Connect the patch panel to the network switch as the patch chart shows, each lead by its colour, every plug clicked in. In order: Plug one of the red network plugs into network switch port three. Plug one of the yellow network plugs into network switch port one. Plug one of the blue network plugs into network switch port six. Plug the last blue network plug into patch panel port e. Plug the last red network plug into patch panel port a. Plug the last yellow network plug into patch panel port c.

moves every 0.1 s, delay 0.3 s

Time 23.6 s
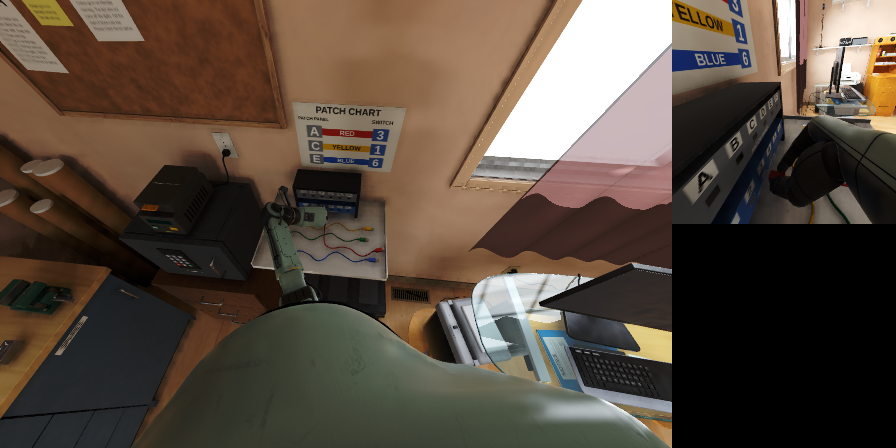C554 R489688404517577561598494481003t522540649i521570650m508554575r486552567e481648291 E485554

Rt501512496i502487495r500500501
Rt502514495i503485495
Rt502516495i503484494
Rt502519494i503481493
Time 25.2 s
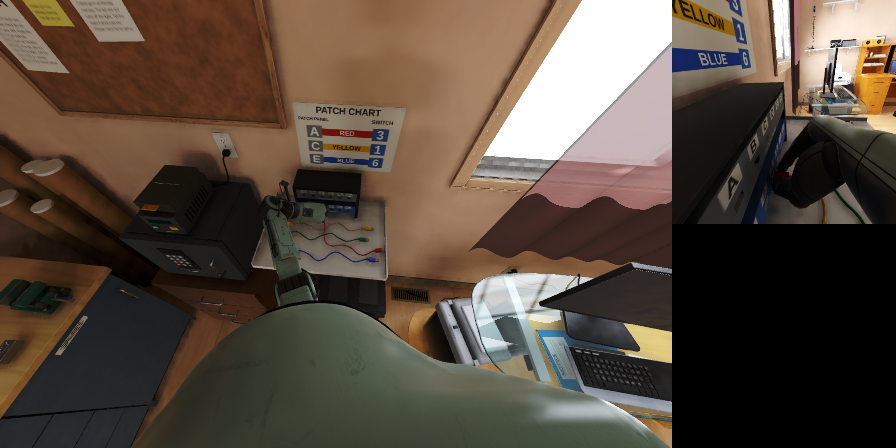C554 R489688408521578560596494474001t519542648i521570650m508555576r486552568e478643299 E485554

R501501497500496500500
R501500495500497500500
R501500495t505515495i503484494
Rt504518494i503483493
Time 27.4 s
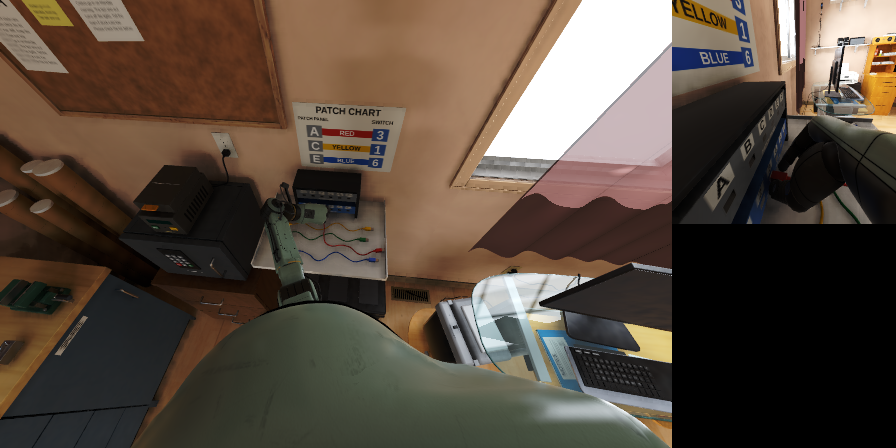C554 R489688407517578560598495479010t522535649i521574650m508555576r486552568e480646295 E485554

Rt499501500m500501505r500499506
Rm499501505r500498505
Rt499500500m499499504
Rm500500503
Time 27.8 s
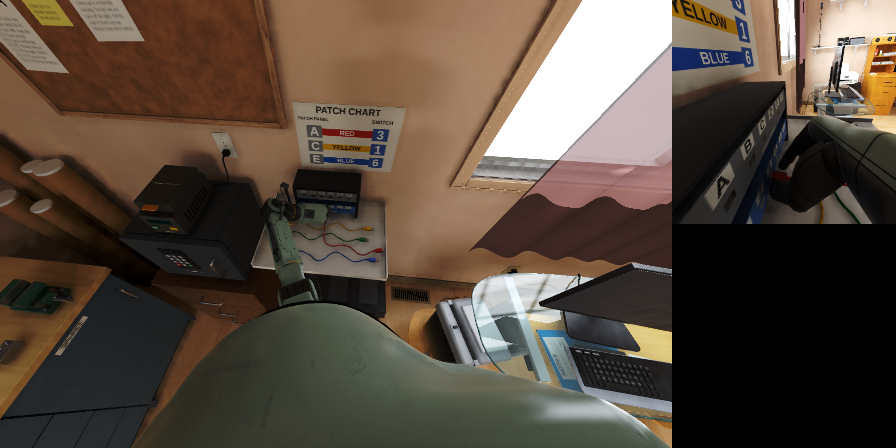C554 R489688407517578560598495479009t521536649i521576650m508552583r487550575e480646295 E485554

R500501499m500500502r500500501
R500502498
R500502498m500500501
R500501499
R500501499
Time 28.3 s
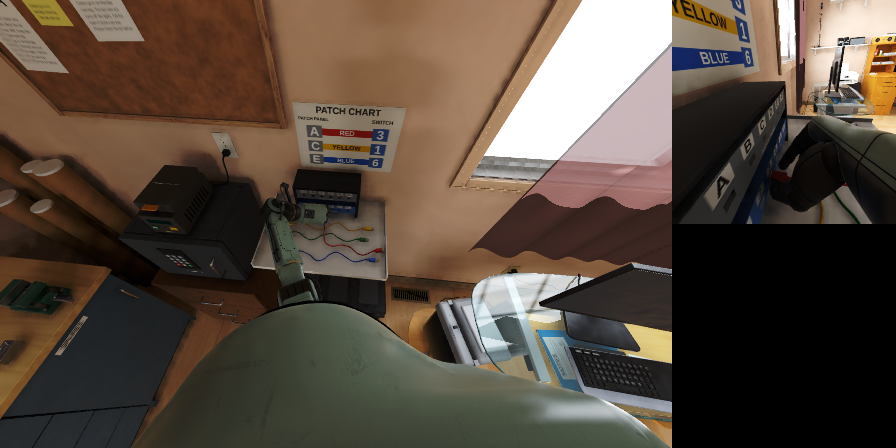C554 R489688407517578560598495479009t520536649i521576650m508552589r487548579e480646295 E485554

Rt500504500i500497500
Rt500505500i500495500
Rt500505500i500495500
Rt500499500i501495500
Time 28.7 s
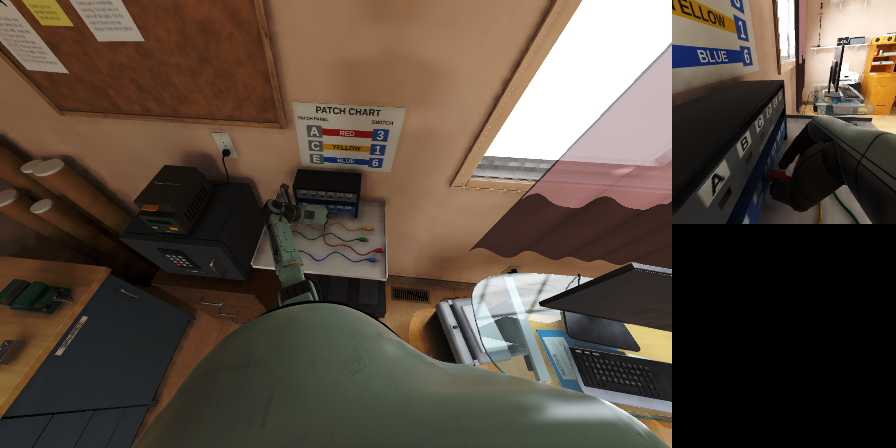C554 R489689406517578560598495479009t520536649i521576650m508552589r486548580e480646295 E485554

Rt500501500i500499500
Rt500508498i501493498m500500499r500500499
Rt501516495i502486495m500500496r500500496
Rt502520493i503482493
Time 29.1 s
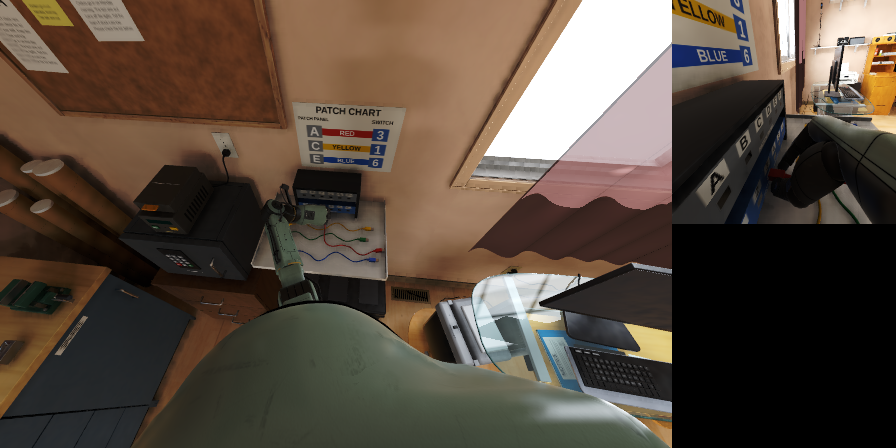C554 R489689406517578560598495479004t520539649i521571651m508552589r486548580e480646295 E485554

Ri503482493m500500496r500500496
Ri503481493m500500496r500500497
Rm500500496r500500497
Rm500500496r500501497
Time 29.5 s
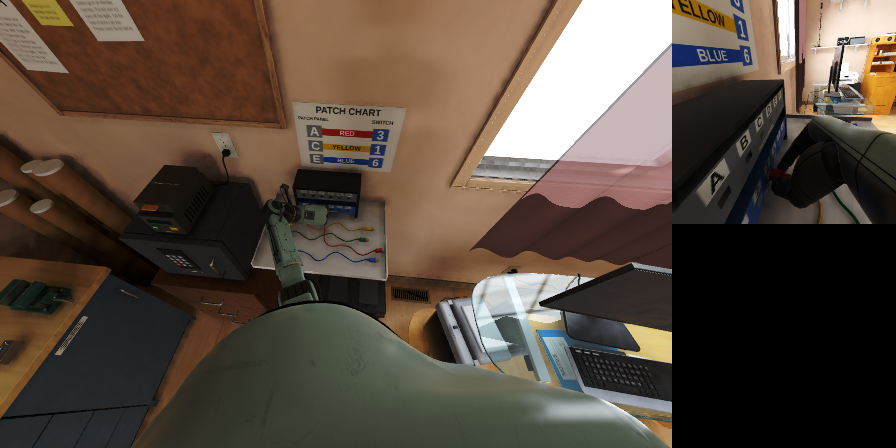C554 R489689406517578560598495479000t520542648i521570650m508552586r487548576e480646295 E485554

hold
R500499501m500500496r500501497
R500499503
R500499504500501500500t502518494m500501497r500501497
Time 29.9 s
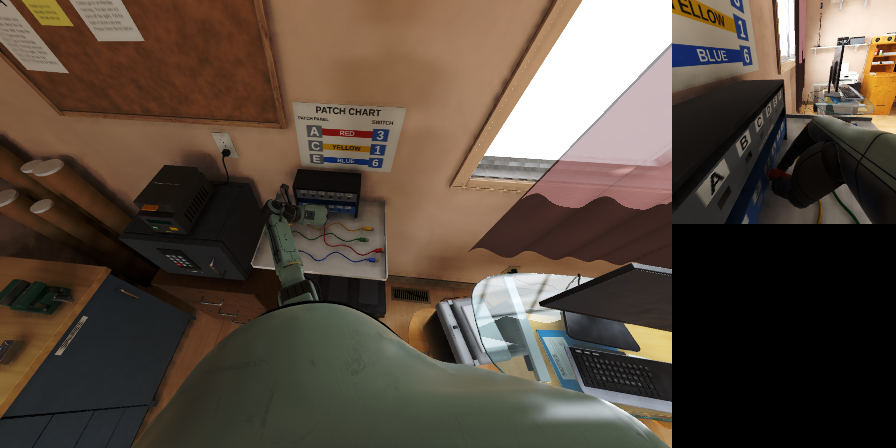C554 R489689406517578560598495479000t519542648i521570650m508553581r486549572e480646295 E485554

R500500506500502500500
R500500506
Rt504518494m500500499r500501499
hold
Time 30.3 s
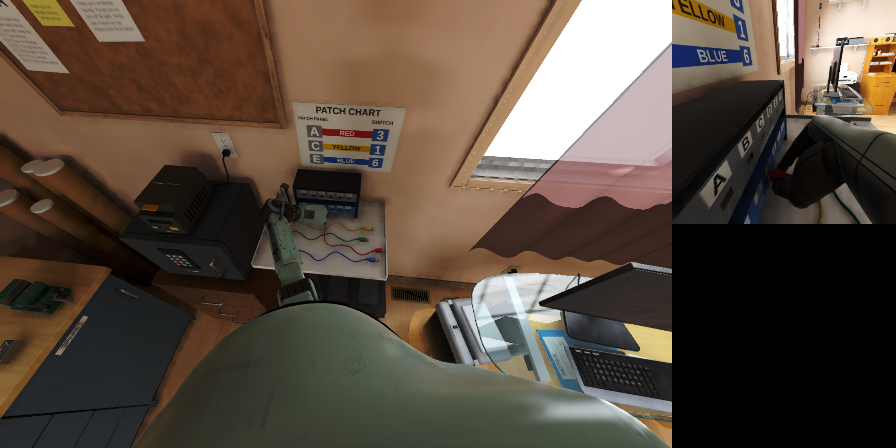C554 R490689407518578560597495477000t518542648i521570650m508553577r486550569e479645296 E485554

hold
R500501505500501500500t506517495
hold
R500500505501501500500
R500500505501502500500
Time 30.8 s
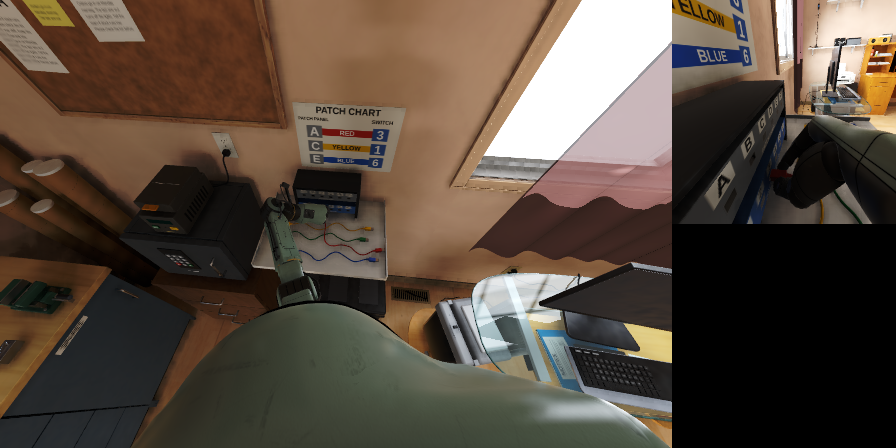C554 R490689408519578560597495477000t517542648i521570650m508554576r486551567e479645297 E485554

hold
hold
hold
R500501505500500500500t507518495
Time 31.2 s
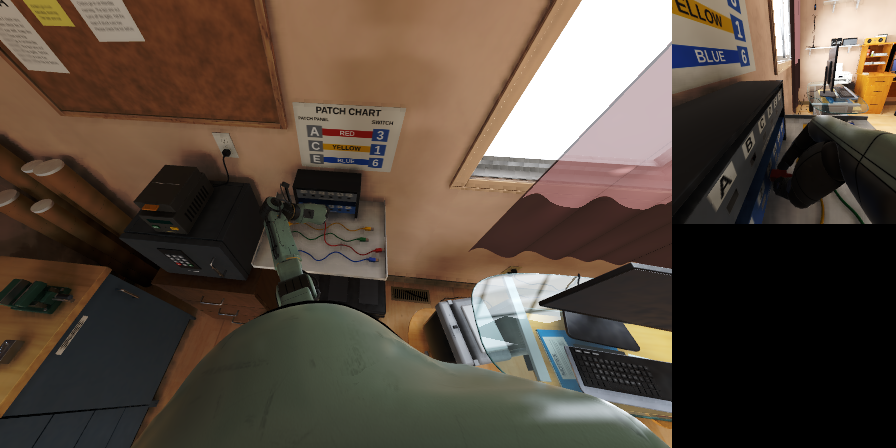C554 R490689408520578560596495474000t517542648i521570650m508554576r486551567e478643299 E485554

R500501506500501500500
hold
R499500506500501500500
hold
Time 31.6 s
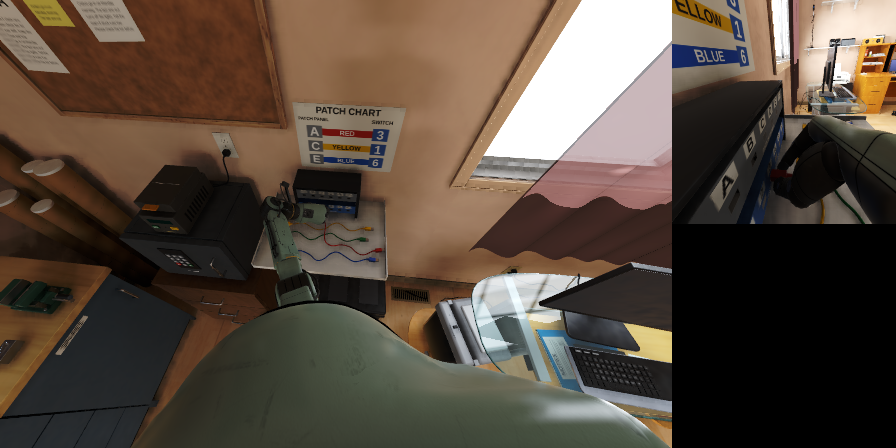C554 R489689408521578559596495473000t517543648i521570650m508554576r486551567e478643299 E485554

Rt508517494i503482493
R501501503501498500500
R501501501501497500500
R502500499500497500500
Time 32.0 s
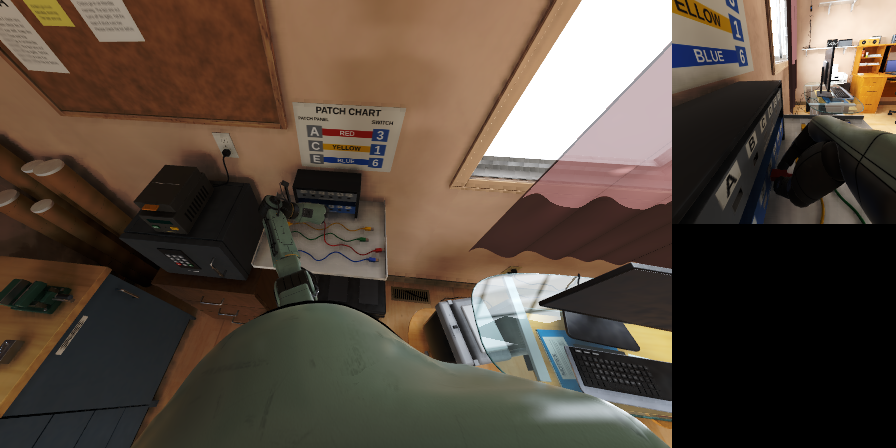C554 R489689408522578558596495472000t517543648i521570650m508554576r486551567e477642301 E485554

R501500498500497500500
R501500498
hold
hold
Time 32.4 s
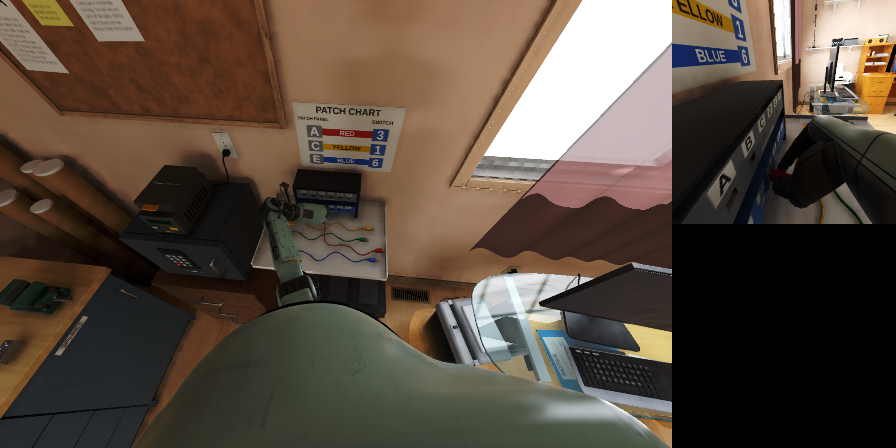C554 R489689407519578560597495476001t519542648i521570650m508554576r486551567e479644297 E485554

R501500500t503510497i501491497
R501500501t499500500i500501500
Rt500499500
hold
Rt501500500i500501500
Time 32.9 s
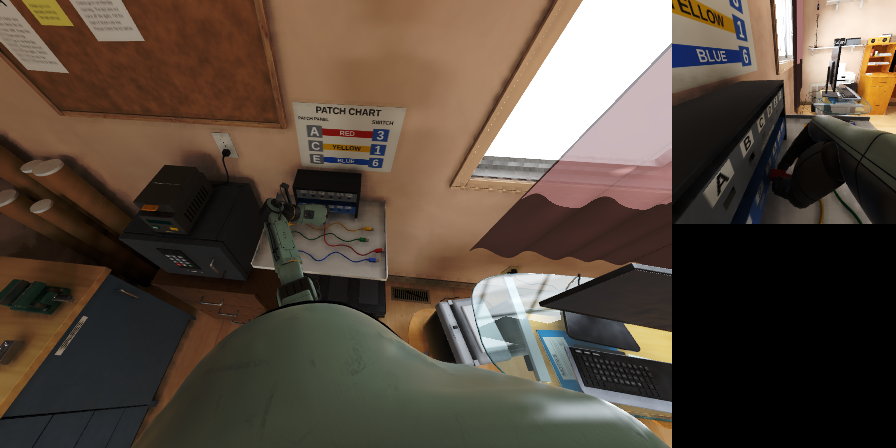C554 R490689407519578560597495476002t519541648i521570650m508554576r486551567e479645296 E485554

R500500500t501500500
Rt501497500i499504500
hold
Ri500502500
Ri500501500m500499506r500498505
Ri500501500m500499505r500497508
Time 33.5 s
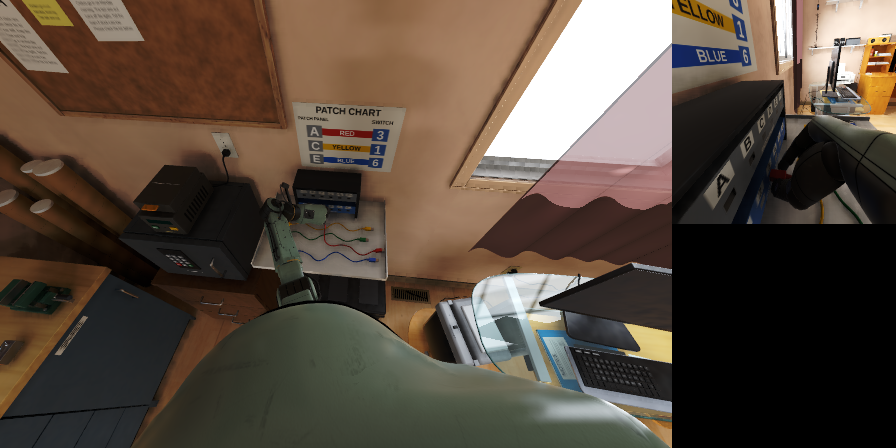C554 R490689407519578560597495476006t519538649i521573650m508554576r486551567e479645297 E485554

Rm500499509r500498509
Rr500499506
Rm500500506r500500504
R500499500
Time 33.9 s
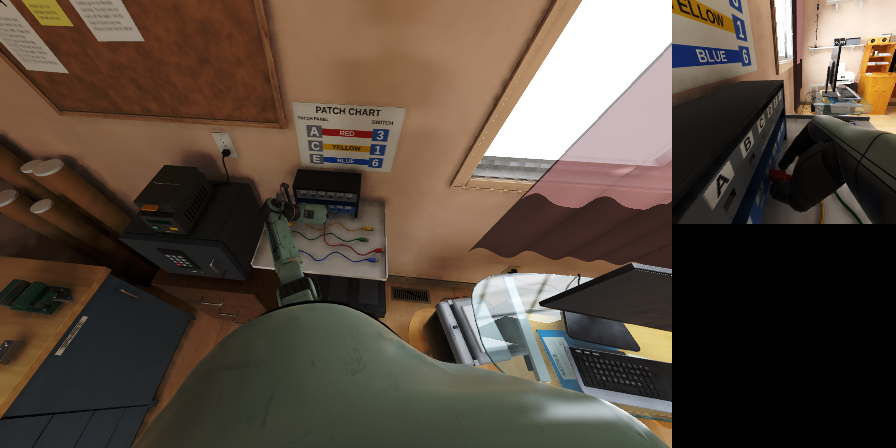C554 R490689407519578560597495476009t519536649i521576650m508553580r487549572e479645296 E485554

R500495497m500500503
R499491493r500500501
R498486489500498500500
R498482488500496500500
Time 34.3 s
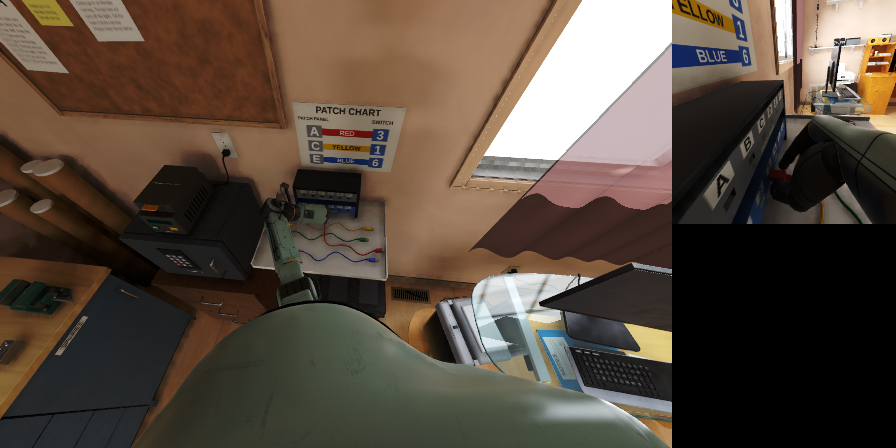C554 R490689407519578560597495476009t519536649i521576650m508552588r486548579e479645297 E485554

R497485490500492500500
R495490493500487500500t500498500i499502500
R495495495500484500500t500495500i499505500
R495498497500483501500
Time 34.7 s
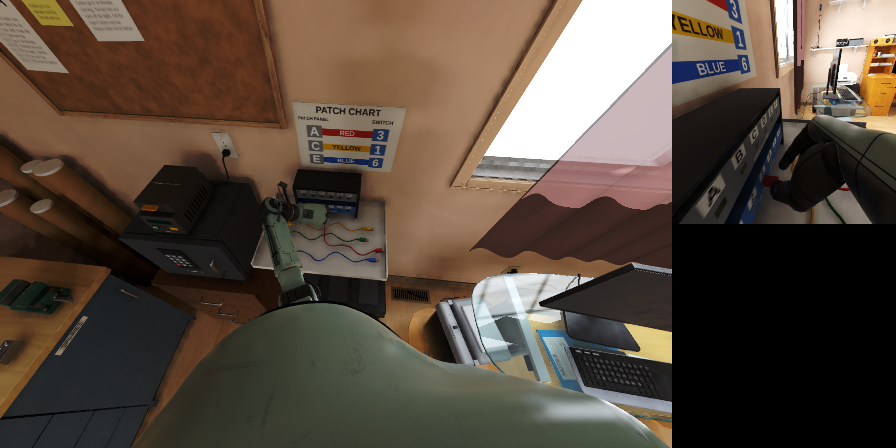C554 R489683403517578560598495479008t519536649i521576650m508552589r486548580e480648291 E485554

R495500498501482501500
R494501498501482501500
R493502499500482501500
R493503499500481501500
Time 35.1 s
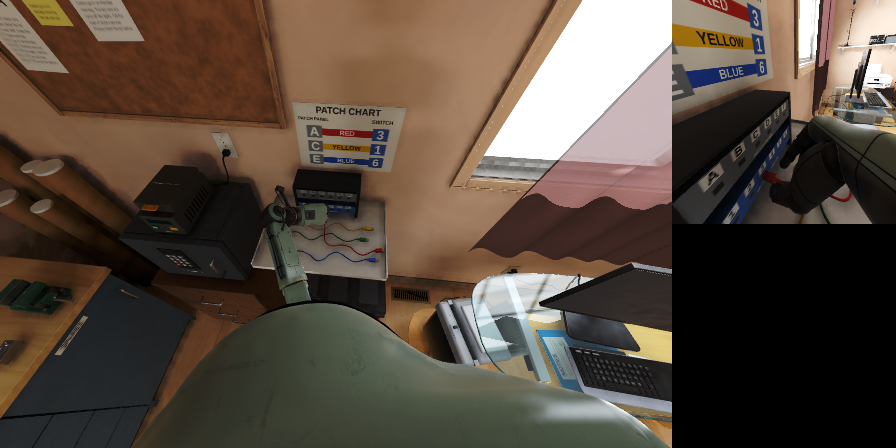C554 R486680401502578562600496502014t519532649i520580650m508552590r486548580e485654282 E485554

R492504499500481501500
R492504498500482501500
R492505498501482501500
R491505499501482501500
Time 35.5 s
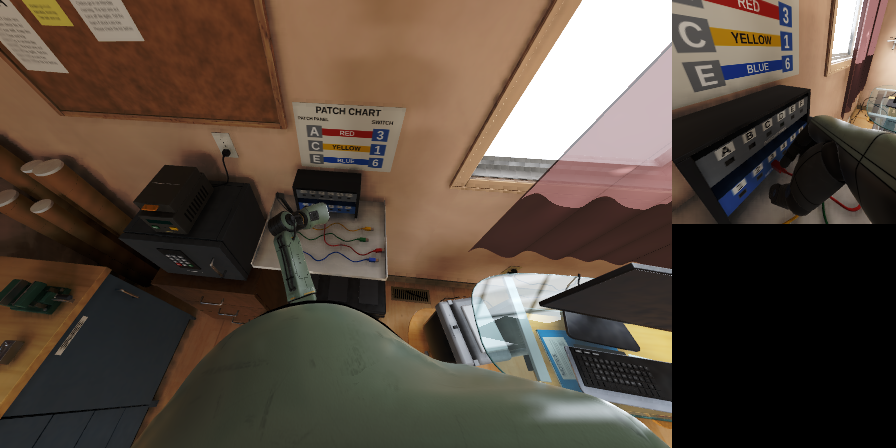C554 R482681400483578560595497531016t519532649i520581650m508552590r486548580e490657273 E485554

R491506499500482501500
R491506499500482501500
R490506499500482501500
R490506499500482501500
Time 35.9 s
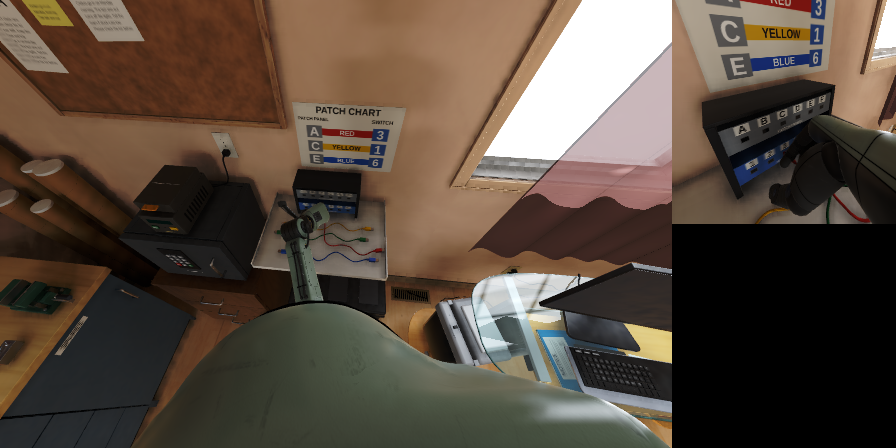C554 R477683399466578553583498556016t519532649i520581650m508552590r486548580e493659267 E485554

R490507500500482501500
R490507500500482502500
R489507500500482502500
R489507500499482501500
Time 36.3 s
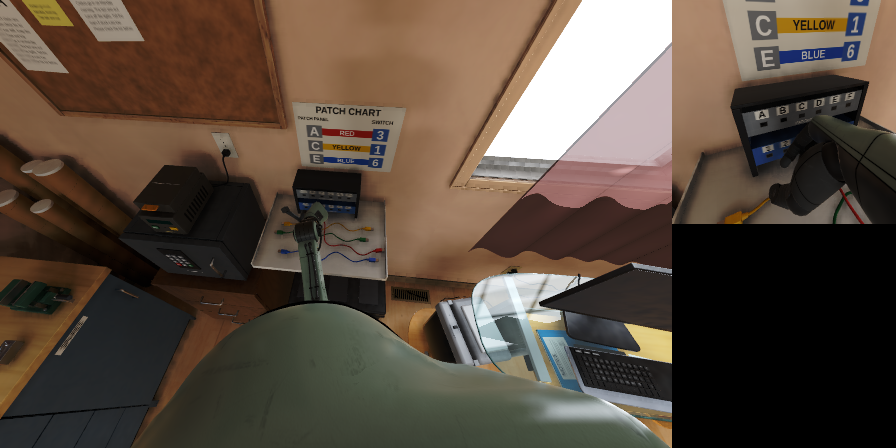C554 R472685398452578541564498577016t519532649i520581650m508552590r486548580e496660266 E485554

R491506500499484501500
R492505500500486501500
R494503500500490501500
R497502499500494500500
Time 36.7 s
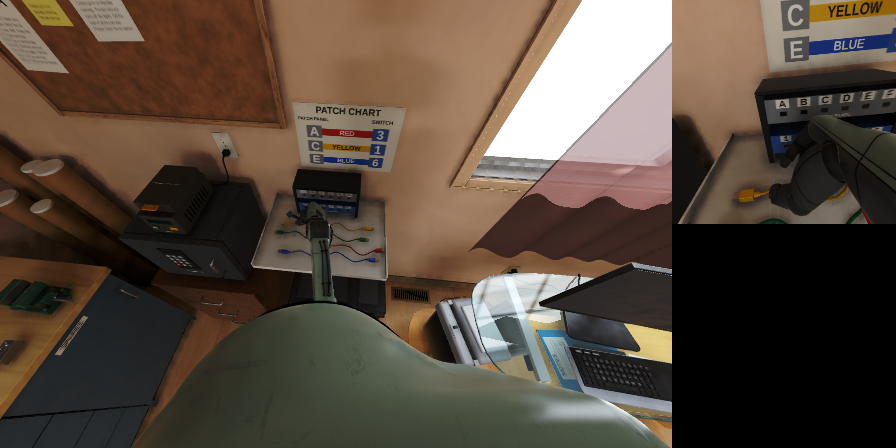C554 R466688398442577526540499592016t519532649i520581650m508552590r486548580e498659269 E485554

R498502499500496500500
hold
hold
hold
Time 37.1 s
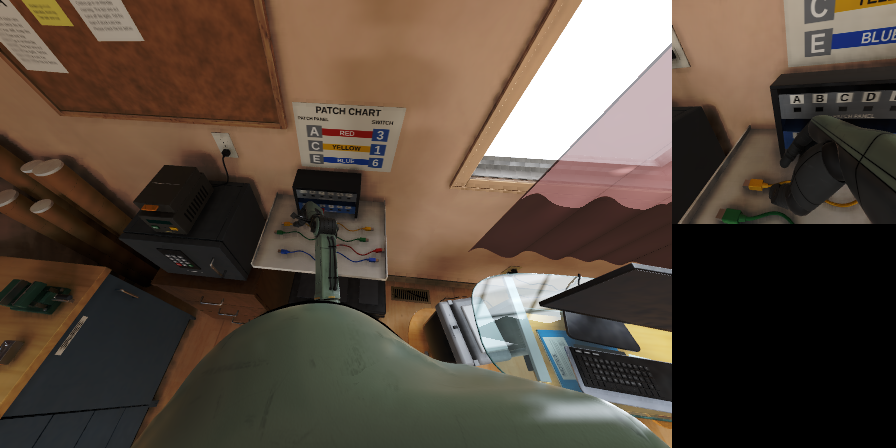C554 R464690397438576517525499597016t519532649i520581650m508552590r486548580e499658272 E485554

hold
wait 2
R496502501
R491504502
R484507504
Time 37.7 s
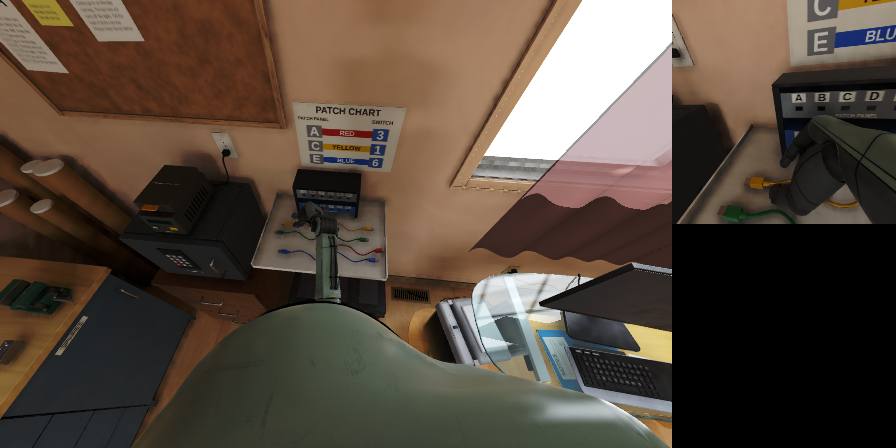C554 R463690397437576515524500597016t519532649i520581650m508552590r486548580e499658272 E485554

R479509505
R479511505
R484512504t500502500i500498500
R491511502
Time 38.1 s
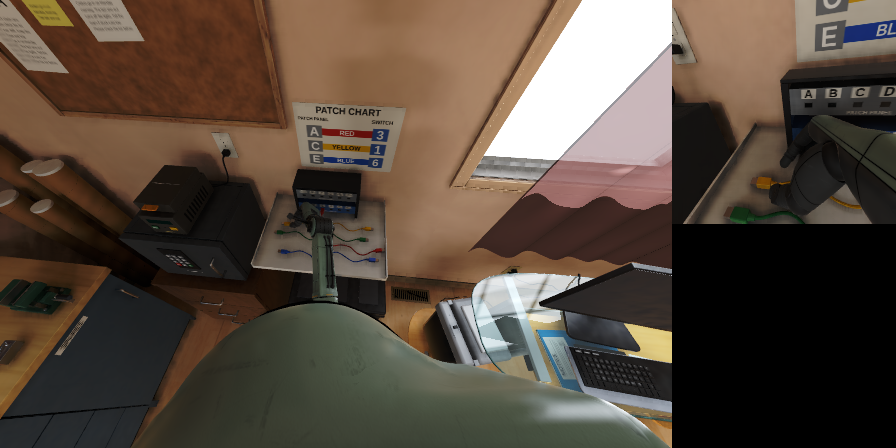C554 R458693398437576515523500597016t519532649i520581650m508552590r486548580e497658274 E485554

R497509500t501509498i501492498m500500498r500500498
R500507500t500501500i500499500m499501500r501500500
R501504500t501505499i501495499m499500499r500500499
R500503500t501510497i502490497m500500497r500500497
